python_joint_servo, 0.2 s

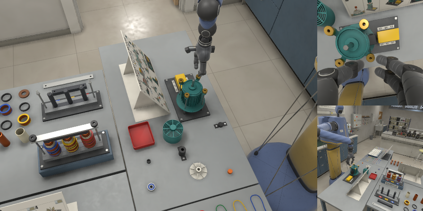R joints 103 63 -120 124 -71 -6 -108, 582 -391 238, 0 0 -100, -23 -97 0, 24, tips 0 -24 177, 15 22 178, -15 22 178. Torso joints 892. Base. Camera 1033 484 1357, -15 -54 -83, -96 27 0
arm.servo_j([1.793, 1.092, -2.102, 2.156, -1.241, -0.105, -1.887])
arm.gripper.move(0.024)
arm.move_thumb(0.000, -0.024, 0.177)
arm.move_index(0.015, 0.022, 0.178)
arm.move_middle(-0.015, 0.022, 0.178)
torso.move(0.892)
base.move(0.000, 0.000, 0.000)

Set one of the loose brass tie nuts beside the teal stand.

arm.servo_j([1.823, 1.093, -2.102, 2.162, -1.259, -0.076, -1.512])
arm.move_thumb(0.000, -0.025, 0.177)
torso.move(0.894)
